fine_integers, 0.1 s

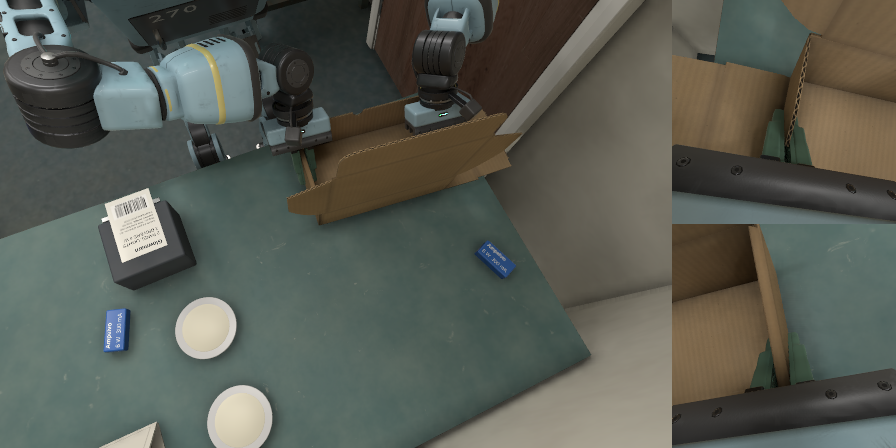R 495 67 30, 51 -5 -86, -10 -99 0, 11. L 558 321 23, 54 -6 -84, -11 -99 0, 3. Base. Camera 820 -53 738, -28 18 -94, 41 91 5
49518,6664,3006,30003,-1562,8245,1144,55814,32085,2261,29768,-1648,8810,268,0,0,0

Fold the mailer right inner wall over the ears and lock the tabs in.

49707,6733,3909,30109,-1473,8182,574,55762,32282,1039,29611,-1556,9279,395,8,9,3
